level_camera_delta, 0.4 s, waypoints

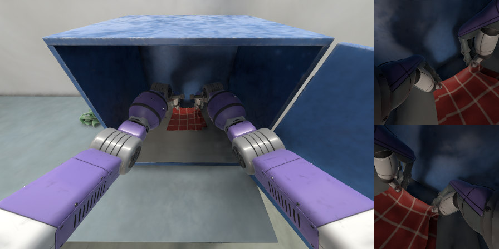R 58 441 581, -13 98 13, -7 -14 99, 0, tips 16 41 124, 22 52 126, 4 46 124, -13 47 122. L -56 440 581, 14 98 13, -7 14 -99, 0, tips 16 -39 124, 21 -52 126, 6 -52 124, -12 -47 122. Base. Head 0 45. Camera 1305, 0 71 71, 100 0 0

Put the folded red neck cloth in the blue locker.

R500498498500500500500t506542474i495469483m501490494r500500500 L500498498500500500500t505458474i497528485m499511494r500499500 B521500500
